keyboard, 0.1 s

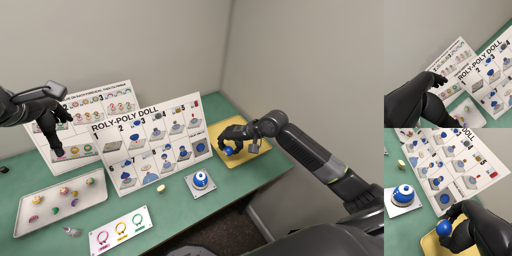R 148 569 405, 0 100 0, -85 0 53, 31, tips 15 24 124, 24 70 125, 6 70 125, -10 42 56, -22 42 51. L -327 332 285, 0 100 0, 32 0 -95, 96, tips 15 12 123, 21 -106 124, 4 -106 125, -13 -107 122, -28 -104 102. Base. Camera 674, 0 74 68, 100 0 0

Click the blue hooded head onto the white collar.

R> a8 r2 s7 q6 x14
